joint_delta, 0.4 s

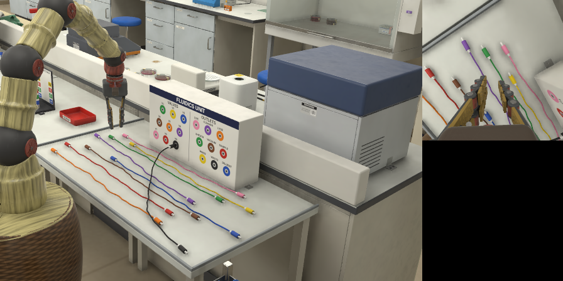R joints -30 18 27 83 2 48 -33, 578 320 103, 4 6 -100, 87 -49 1, 25. Torso joints 131. Base. Camera -499 -1369 889, 63 67 -39, 74 -67 4

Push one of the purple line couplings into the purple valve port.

R424589486420504518352533 B500500500
